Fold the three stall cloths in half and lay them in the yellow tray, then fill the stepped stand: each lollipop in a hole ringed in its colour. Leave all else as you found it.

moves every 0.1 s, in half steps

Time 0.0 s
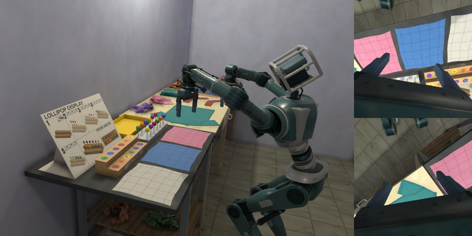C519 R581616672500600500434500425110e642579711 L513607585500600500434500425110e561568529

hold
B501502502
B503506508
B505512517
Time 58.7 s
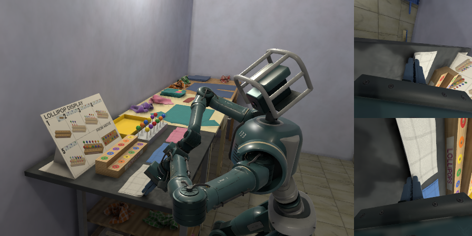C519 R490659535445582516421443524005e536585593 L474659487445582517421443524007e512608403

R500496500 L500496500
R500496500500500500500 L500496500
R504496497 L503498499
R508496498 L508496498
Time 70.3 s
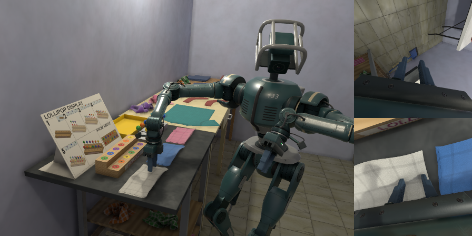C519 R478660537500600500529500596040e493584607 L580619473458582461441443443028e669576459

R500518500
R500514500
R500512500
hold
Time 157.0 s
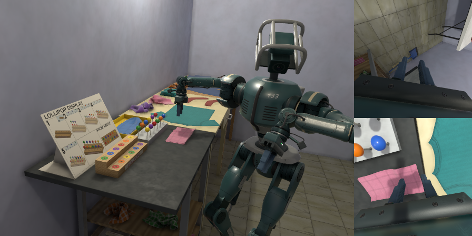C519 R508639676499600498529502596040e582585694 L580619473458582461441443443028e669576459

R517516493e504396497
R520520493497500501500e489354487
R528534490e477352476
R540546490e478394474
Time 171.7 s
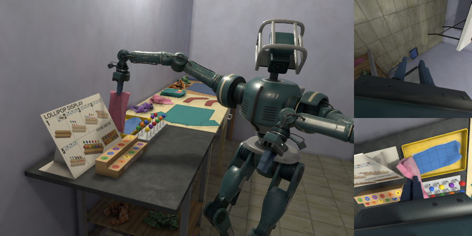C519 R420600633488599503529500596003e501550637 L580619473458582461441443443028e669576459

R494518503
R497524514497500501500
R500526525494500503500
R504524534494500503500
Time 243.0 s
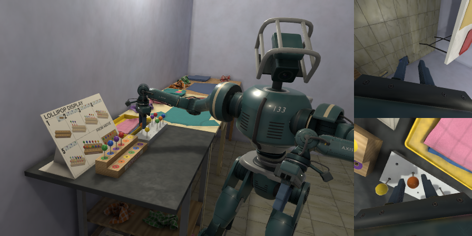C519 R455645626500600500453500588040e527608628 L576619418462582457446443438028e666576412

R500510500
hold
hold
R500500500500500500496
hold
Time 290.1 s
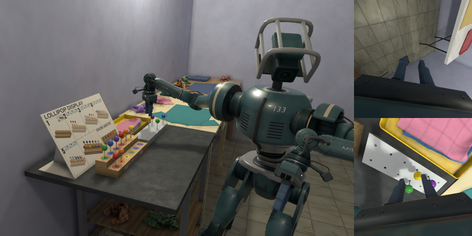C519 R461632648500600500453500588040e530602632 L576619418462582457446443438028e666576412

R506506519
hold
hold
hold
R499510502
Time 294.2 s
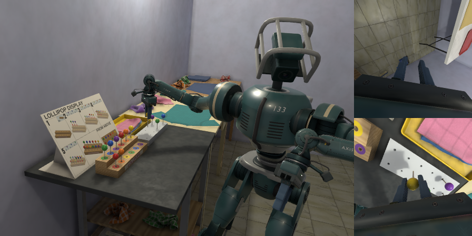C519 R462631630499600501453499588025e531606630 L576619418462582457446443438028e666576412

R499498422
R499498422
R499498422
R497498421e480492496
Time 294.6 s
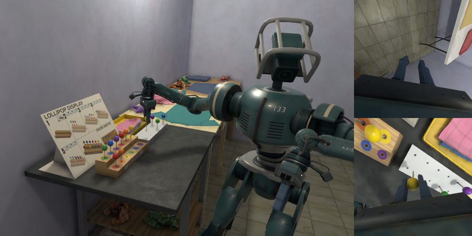C519 R462631612500600500453500588025e528607629 L576619418462582457446443438028e666576412

R492498423
R488500423500500500500
R483500422
R479498425
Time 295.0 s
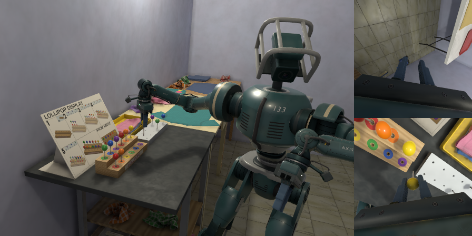C519 R459631595500600501453499588025e521605627 L576619418462582457446443438028e666576412

R477498426
R477498426
R478498424
R478498424
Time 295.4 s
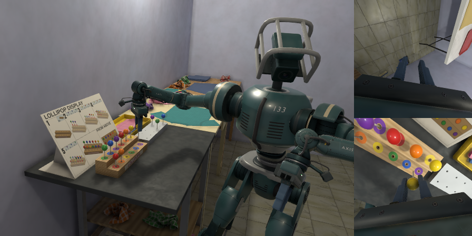C519 R455631578500600501453499588025e510599622 L576619418462582457446443438028e666576412

R477498426
R475498425
R476498423
R478500427
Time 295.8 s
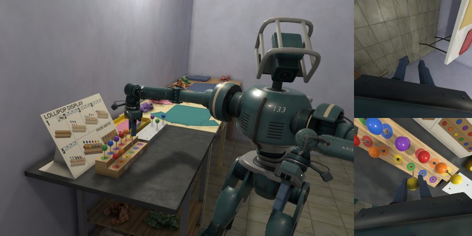C519 R450630562500600501453500588025e499589616 L576619418462582457446443438028e666576412

R482508438
R485516448
R489522466
R493522483
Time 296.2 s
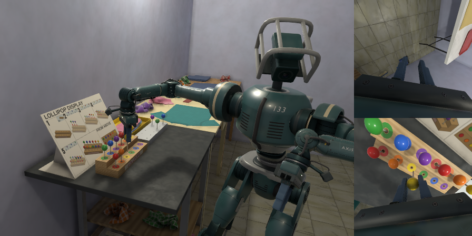C519 R446633551500600501453500588025e493580609 L576619418462582457446443438028e666576412

R498514495
R501504498
hold
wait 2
R498502499
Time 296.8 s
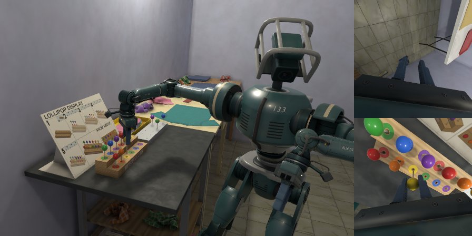C519 R446635550500600500453500588025e492580609 L576619418462582457446443438028e666576412

R495506497
R496508498
R500510500
R500510500
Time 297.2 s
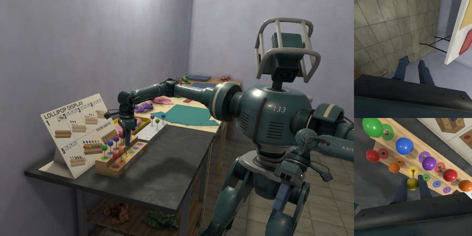C519 R446637549500600500453500588025e492580608 L576619418462582457446443438028e666576412

R500512500
R500512500
R500510500
R500510500
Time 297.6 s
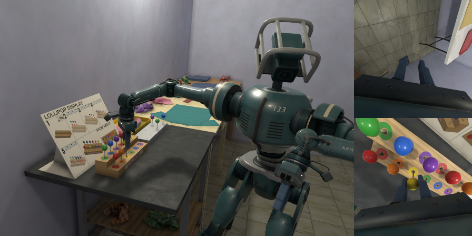C519 R446639549500600500453500588025e492580608 L576619418462582457446443438028e666576412

R500512500
R500512500
R500510500
R498510499
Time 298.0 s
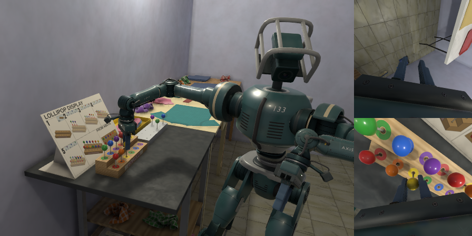C519 R446642549500600500453500588025e492580608 L576619418462582457446443438028e666576412

R498512499
R500512500
R500512500
R500512500
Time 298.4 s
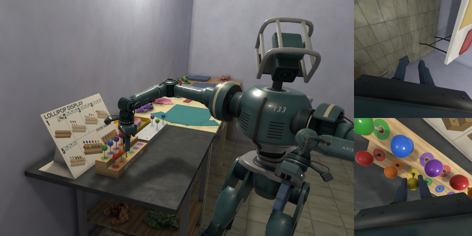C519 R446644549500600500453500588025e492579608 L576619418462582457446443438028e666576412

R500498500
hold
hold
hold
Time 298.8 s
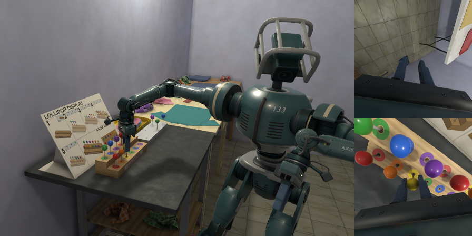C519 R446644549500600500453500588025e492580608 L576619418462582457446443438028e666576412

hold
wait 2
R500500500
R502500501
R502502501
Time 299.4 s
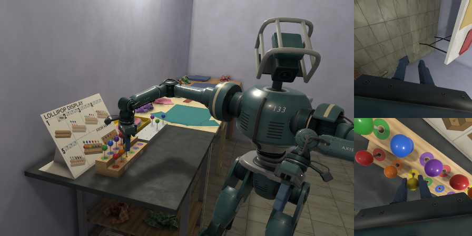C519 R446643549500600500453500588025e492580608 L576619418462582457446443438028e666576412

R502504501
hold
R502504501
R502506501
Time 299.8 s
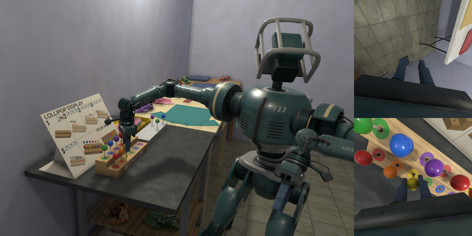C519 R446644549499600500453500588025e492580608 L576619418462582457446443438028e666576412

R502506501
R500504500
R500504500
R500504500
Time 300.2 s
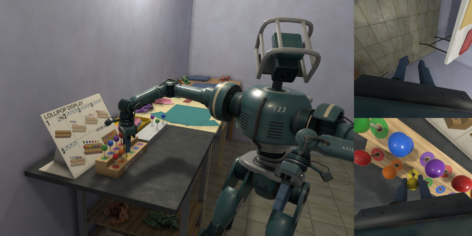C519 R446645550500600500453500588025e492580608 L576619418462582457446443438028e666576412

R500506500
R500508500
R499510502
R500502500
hold
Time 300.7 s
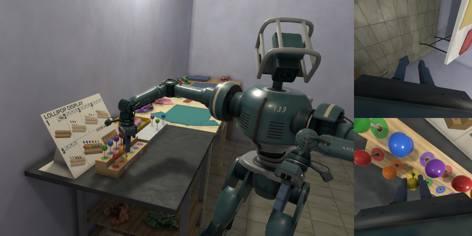C519 R446645549500600500453500588025e492580608 L576619418462582457446443438028e666576412

hold
hold
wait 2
R500502500500500500515
hold
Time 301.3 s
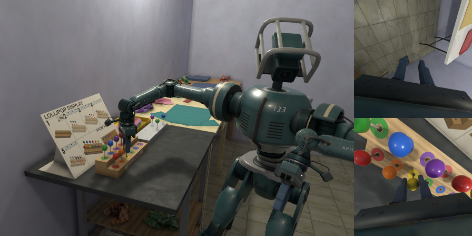C519 R446645549499600500453500588031e492580608 L576619418462582457446443438028e666576412

hold
hold
hold
hold
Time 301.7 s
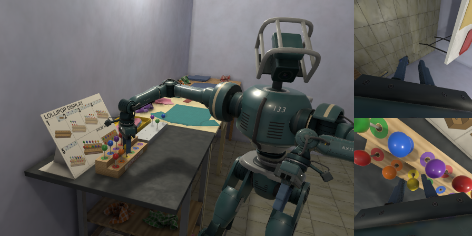C519 R446645549500600500453500588040e492580608 L576619418462582457446443438028e666576412

R500478500
R501454503
R504436514
R510430528501500498500
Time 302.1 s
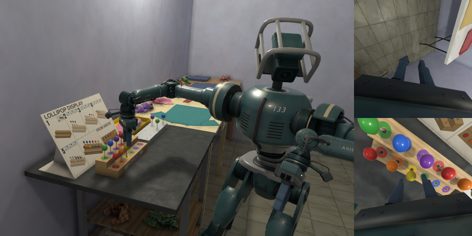C519 R446635552499600500453500588040e493581610 L576619418462582457446443438028e666576412

R518454555
R524484581
R528502595e560572544
R530504596
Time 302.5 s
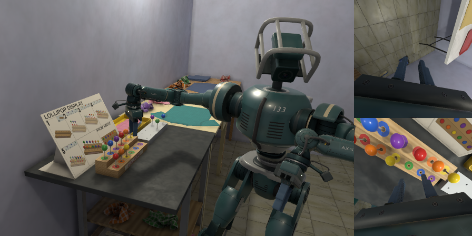C519 R452631569500600500453500588040e502594618 L576619418462582457446443438028e666576412

R531502597
R530502596501500498500e561532534
R530502596e563516534
R529502598
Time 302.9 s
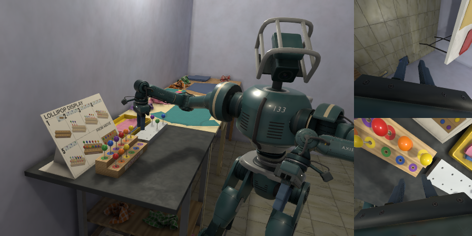C519 R458631590500600500453500588040e516603625 L576619418462582457446443438028e666576412

R527502597
R530502596
R531502594
R529500593
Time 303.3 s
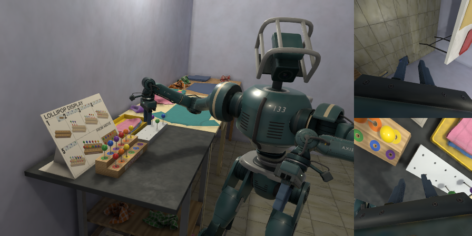C519 R464631611500600500453500588040e528607629 L576619418462582457446443438028e666576412

R528500595
R528502595e546490516
R529502593
R527500592
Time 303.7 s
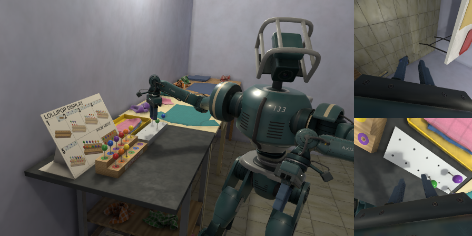C519 R470631632500600500453500588040e538605632 L576619418462582457446443438028e666576412

R526504582e524496506
R523508572e520504502
R517510553500500500500e513504500
R510510535
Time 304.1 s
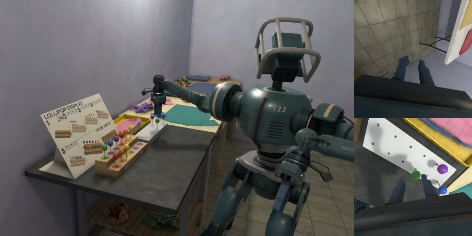C519 R475633646501600500453501588040e543605633 L576619418462582457446443438028e666576412

R504506518
hold
hold
hold
R500508500
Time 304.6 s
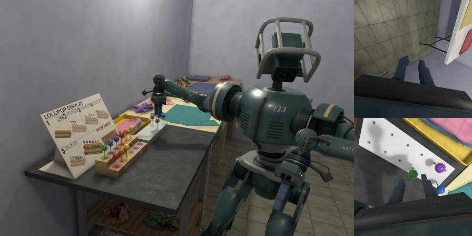C519 R475633647500600500453500588040e543605633 L576619418462582457446443438028e666576412

R500520500
R500532500
R500538500
R500538500
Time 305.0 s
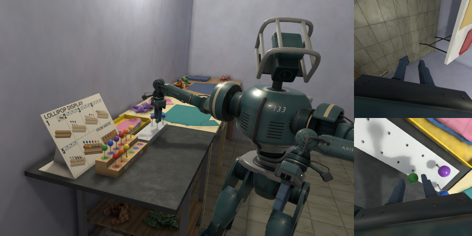C519 R475640647501600500453500588040e545607633 L576619418462582457446443438028e666576412

R498532499
R500524500
R500518500
hold
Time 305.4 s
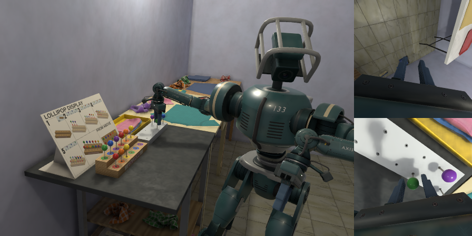C519 R475645647501600500453500588040e546609632 L576619418462582457446443438028e666576412

hold
R500500500501500503496
hold
R500500500500500500496
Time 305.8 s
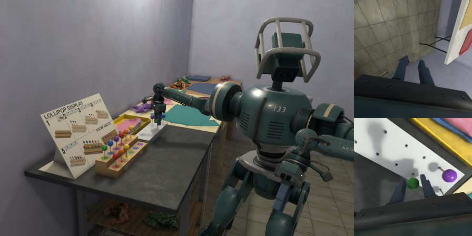C519 R475645647499600500453499588035e546609632 L576619418462582457446443438028e666576412

R500500500500500500496
R500500500500500500496
R500500500500500500496
R500500500500500500496
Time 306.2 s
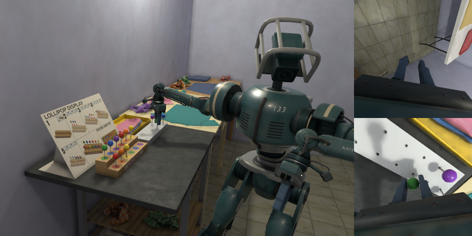C519 R475645647500600500453499588027e546609632 L576619418462582457446443438028e666576412

R500500500500500500496
R500500500500500500496
hold
R500500500500500500496
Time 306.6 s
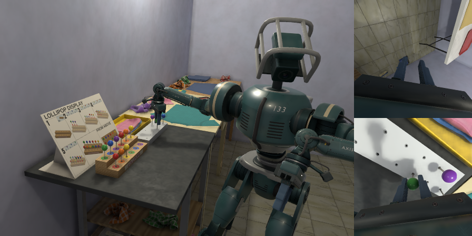C519 R475645647500600500453499588025e546609632 L576619418462582457446443438028e666576412

R500500500500500500505
hold
hold
R500482500
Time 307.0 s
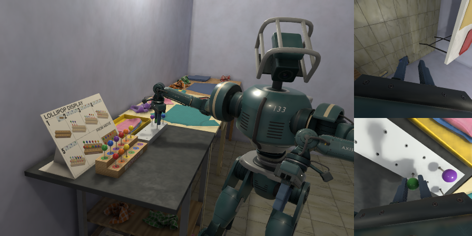C519 R475645647500600500453500588025e546609632 L576619418462582457446443438028e666576412

R501462498
R499444493498500499500
R495436484e479484505
R488452459
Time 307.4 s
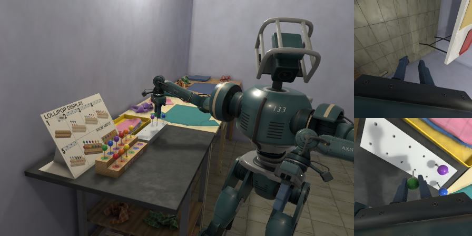C519 R474633644500600500453500588025e544606633 L576619418462582457446443438028e666576412

R481480435
R478494424501500498500
R476498423
R476498423
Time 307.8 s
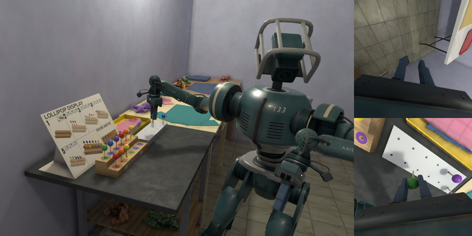C519 R469631628500600500453500588025e538607632 L576619418462582457446443438028e666576412

R476498423
R476498423e472496494
R478500424e467492493
R478498424
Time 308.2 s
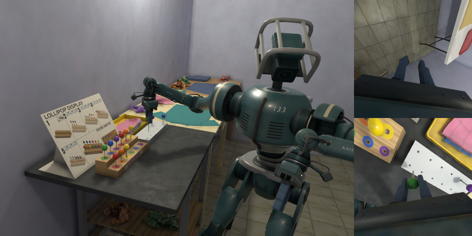C519 R464631611501600500453500588025e531606630 L576619418462582457446443438028e666576412

R476498423
R476498423
R476498423
R476498423
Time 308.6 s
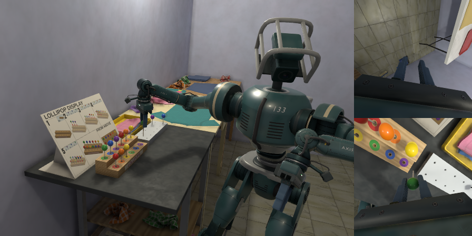C519 R459631594500600500453500588025e522604627 L576619418462582457446443438028e666576412

R476498423
R476498423
R476498423
R478498424
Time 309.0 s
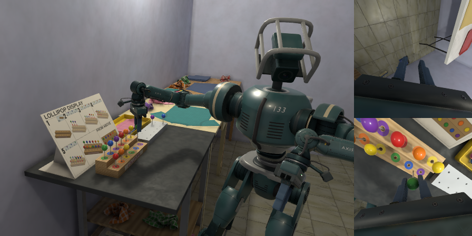C519 R454630577501600500453500588025e511598623 L576619418462582457446443438028e666576412

R477500426
R479508434
R483516447
R490520467
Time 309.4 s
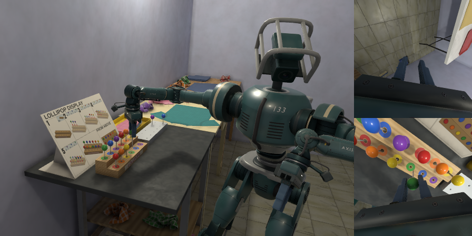C519 R450633563501600500453500588025e501591617 L576619418462582457446443438028e666576412

R495520484
R498514492
hold
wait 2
R500502500
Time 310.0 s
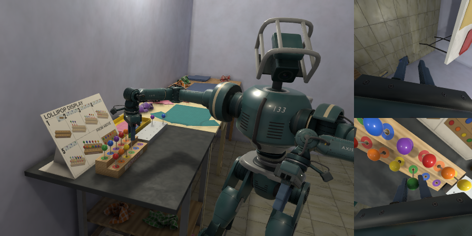C519 R450635562500600500453501588025e500590617 L576619418462582457446443438028e666576412

R500504500501500503500
R500506500
R500508500
R500510500
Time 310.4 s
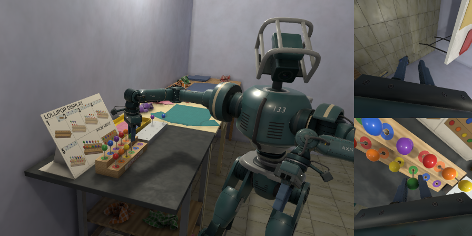C519 R450636562499600500453500588025e501590617 L576619418462582457446443438028e666576412

R502512501
R502512501
R500512500
R500512500
